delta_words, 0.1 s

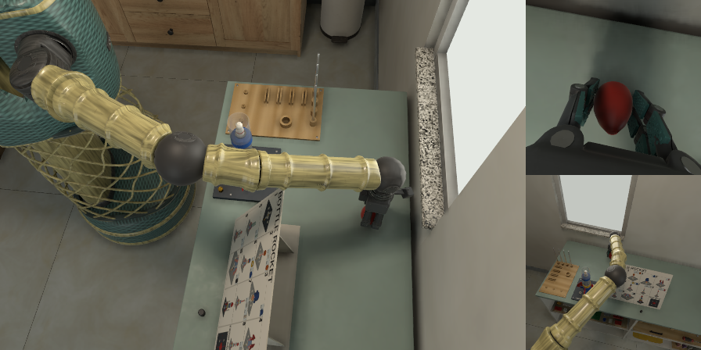R 239 1193 502, 0 100 0, -26 0 -97, 56. Base. Camera 1236, -5 88 47, 100 6 0

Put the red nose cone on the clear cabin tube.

R left 29 up 34 away 13 tipaway 0 close 9 B500500500
